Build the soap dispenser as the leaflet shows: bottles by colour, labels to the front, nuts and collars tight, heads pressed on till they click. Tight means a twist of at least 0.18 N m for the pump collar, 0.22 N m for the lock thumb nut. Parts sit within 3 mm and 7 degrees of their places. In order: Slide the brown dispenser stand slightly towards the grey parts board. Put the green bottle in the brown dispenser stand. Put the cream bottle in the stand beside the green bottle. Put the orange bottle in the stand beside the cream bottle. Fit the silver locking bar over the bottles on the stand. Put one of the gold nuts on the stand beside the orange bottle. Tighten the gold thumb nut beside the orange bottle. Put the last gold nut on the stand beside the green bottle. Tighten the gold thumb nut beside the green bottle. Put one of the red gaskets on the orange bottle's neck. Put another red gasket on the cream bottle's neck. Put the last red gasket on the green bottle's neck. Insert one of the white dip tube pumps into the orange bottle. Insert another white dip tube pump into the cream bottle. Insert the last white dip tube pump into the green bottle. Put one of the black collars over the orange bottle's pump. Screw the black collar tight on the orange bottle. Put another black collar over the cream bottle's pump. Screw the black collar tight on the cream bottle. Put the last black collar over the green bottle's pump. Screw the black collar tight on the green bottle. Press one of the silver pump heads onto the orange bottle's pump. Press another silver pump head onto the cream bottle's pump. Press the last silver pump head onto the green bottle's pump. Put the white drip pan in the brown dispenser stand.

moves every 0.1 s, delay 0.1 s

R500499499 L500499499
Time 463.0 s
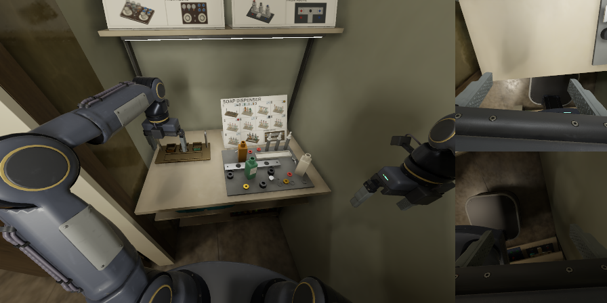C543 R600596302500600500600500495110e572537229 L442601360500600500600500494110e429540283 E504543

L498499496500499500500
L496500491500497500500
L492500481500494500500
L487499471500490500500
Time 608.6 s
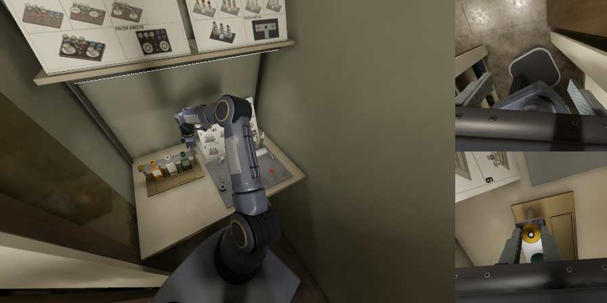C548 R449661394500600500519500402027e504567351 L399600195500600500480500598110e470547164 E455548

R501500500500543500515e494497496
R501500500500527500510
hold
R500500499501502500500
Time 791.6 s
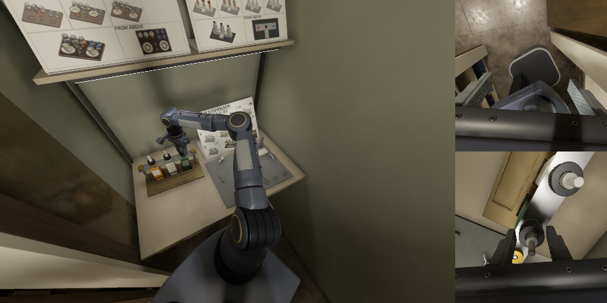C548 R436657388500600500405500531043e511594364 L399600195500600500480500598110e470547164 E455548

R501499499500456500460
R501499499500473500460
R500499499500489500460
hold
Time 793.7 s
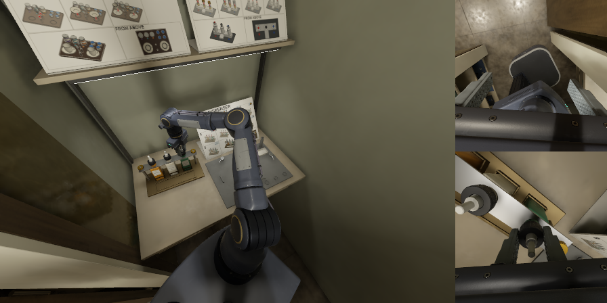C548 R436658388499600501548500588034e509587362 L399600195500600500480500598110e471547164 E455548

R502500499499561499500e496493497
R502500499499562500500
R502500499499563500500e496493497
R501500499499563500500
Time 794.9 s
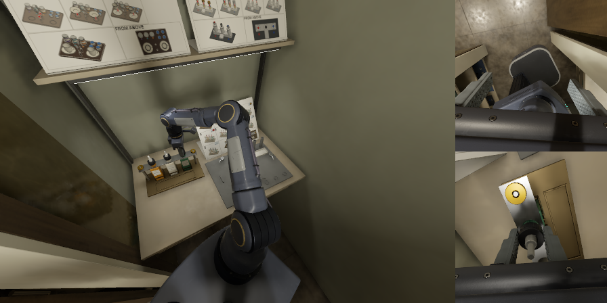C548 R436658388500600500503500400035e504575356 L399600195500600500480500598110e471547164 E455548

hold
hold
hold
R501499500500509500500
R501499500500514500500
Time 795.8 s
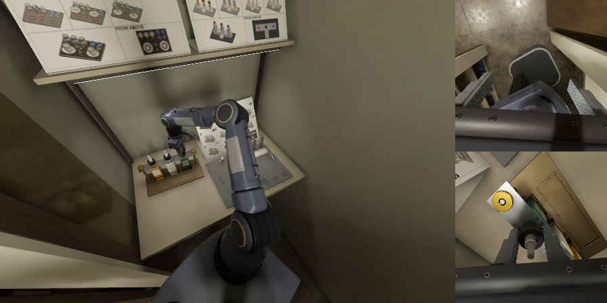C548 R436658388500600500482500402034e503574355 L399600195500600500480500598110e470547164 E455548

R501499500500502500512
hold
hold
hold
hold
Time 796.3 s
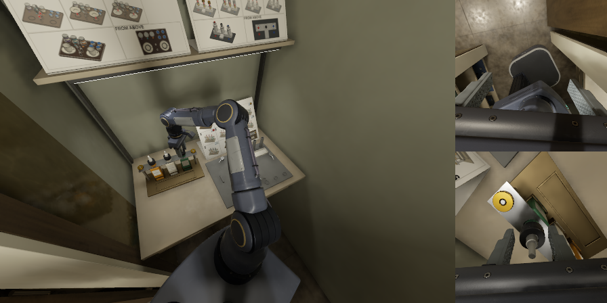C548 R436658388500600500481500402046e503574355 L399600195500600500480500598110e470547164 E455548

R500498498
R500493499
R501488499
R503483500500498500500
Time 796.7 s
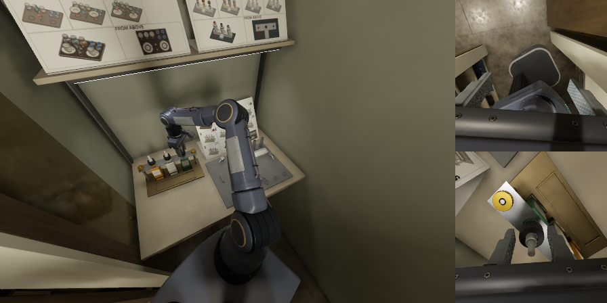C548 R436655388500600500480500402046e503573354 L399600195500600500480500598110e471547164 E455548

R507482500500495500500
R517490503500489500500
R529501505500483500504
R539511508500476501500e532500504
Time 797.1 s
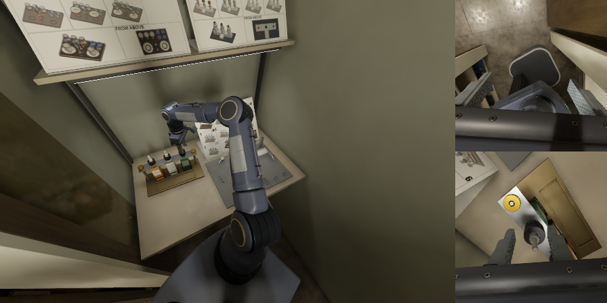C548 R442652389500600500495500400046e508570354 L399600195500600500480500598110e471547164 E455548

R546516509500471501500e537503505
R548520509500469500500e536504504
R549521509500468500500e535505502
R548521509500468500500e534506501
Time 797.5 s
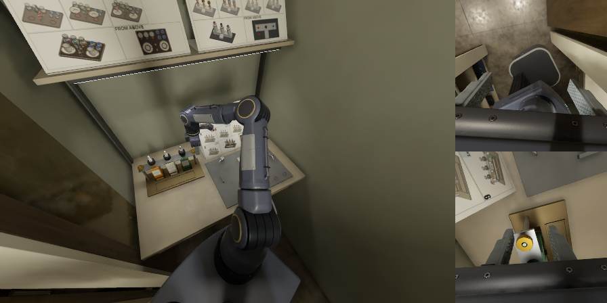C548 R459659393500600500531500405050e520571355 L399600195500600500480500598110e470547164 E455548

R548521510500469500500
R549521510500469500500
R547521509500470500500
R541521508500473500500
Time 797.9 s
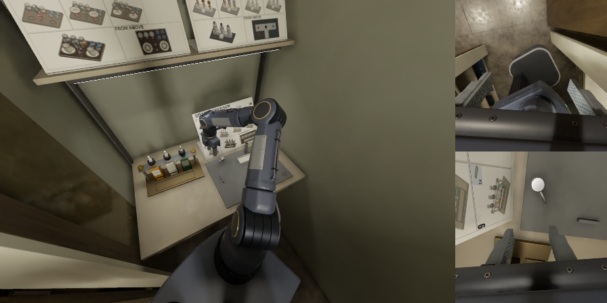C548 R478667398500600500569500427050e533574355 L399600195500600500480500598110e470547164 E455548

R533521506500478500500
R520517503500486500500e514511502
R511513501500492500500e509510502
R504506500
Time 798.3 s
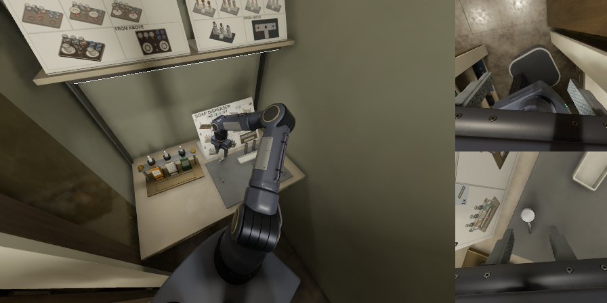C548 R490676400500600500586500449050e542579356 L399600195500600500480500598110e470547164 E455548

hold
hold
hold
R500504504501502500500
R499510507501503500500
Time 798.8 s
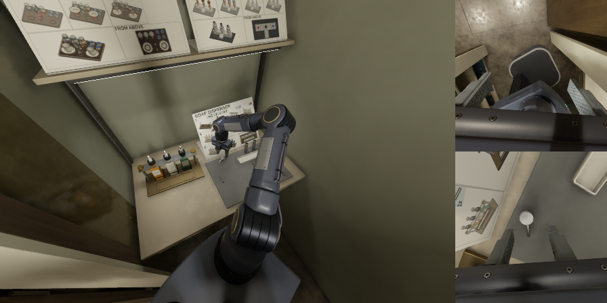C548 R490676400500600500586500450050e542579356 L399600195500600500480500598110e470547164 E455548

R499521506
R499527503500501500500
R500525501
R500517500
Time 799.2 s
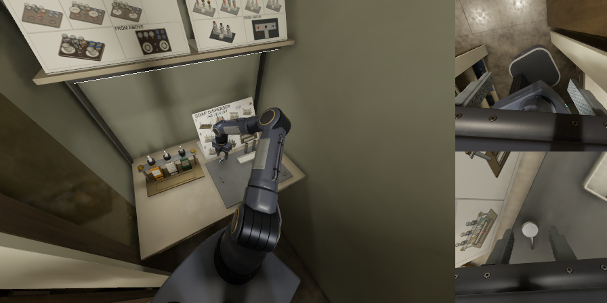C548 R490687403500600500585500447050e540586360 L399600195500600500480500598110e470547164 E455548

R500507500
R501502499
hold
R501499499500500500460
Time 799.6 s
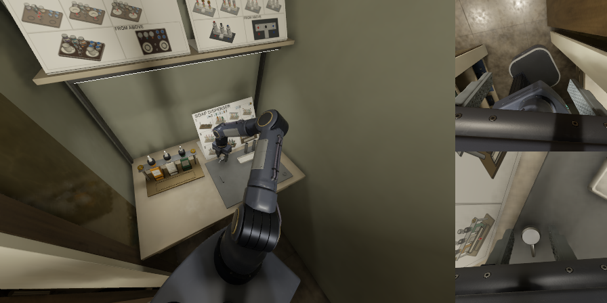C548 R490689403500600500585500447050e539587360 L399600195500600500480500598110e470547164 E455548

R500499499500500500460
R500499499500500500460
hold
R500499499501500500464
hold
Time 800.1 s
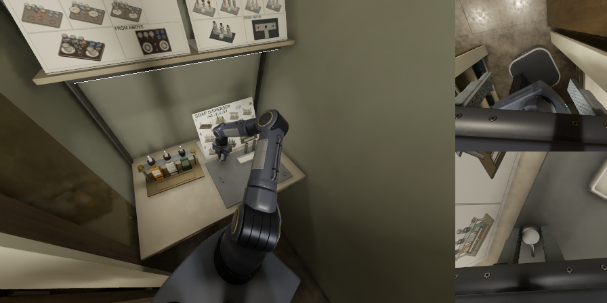C548 R490689403500600500585500447028e539587360 L399600195500600500480500598110e470547164 E455548

hold
hold
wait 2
R500494499
R500486499e503495498
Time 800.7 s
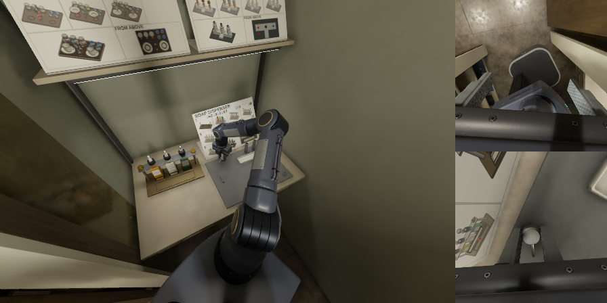C548 R490688403500600501585500447027e539586360 L399600195500600500480500598110e470547164 E455548

R497474498500499500500e503488495
R494465495500498500500e501482492
R484456490500495500500e496476490
R474453484499491500500e492476490
